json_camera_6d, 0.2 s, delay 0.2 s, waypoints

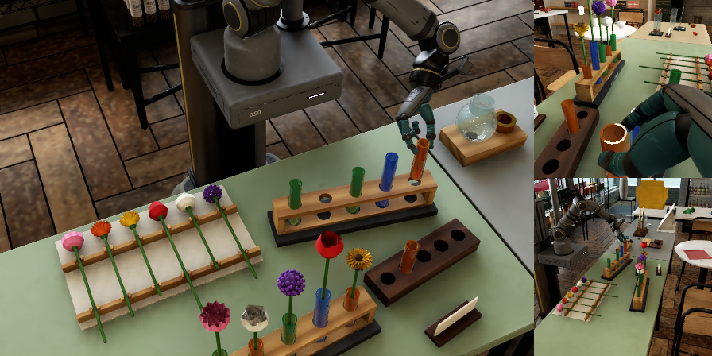R 302 -62 1279, 29 95 11, -91 31 -27, 11, tips 13 23 104, 12 56 106, 5 37 55. Base. Camera 1102, 0 -66 -75
{"arm": {"position": [0.302, -0.062, 1.279], "rotation": [0.288, 0.022, -0.957, -0.913, 0.308, -0.268], "gripper": 0.011, "thumb": [0.013, 0.023, 0.104], "index": [0.012, 0.056, 0.106], "middle": [0.005, 0.037, 0.055]}, "base": [0.000, 0.000, 0.000]}

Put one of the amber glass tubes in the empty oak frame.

{"arm": {"position": [0.303, -0.060, 1.283], "rotation": [0.289, 0.025, -0.957, -0.913, 0.308, -0.268], "gripper": 0.000, "thumb": [0.014, 0.030, 0.103], "index": [0.014, 0.048, 0.104], "middle": [0.005, 0.037, 0.055]}, "base": [0.000, 0.000, -0.001]}
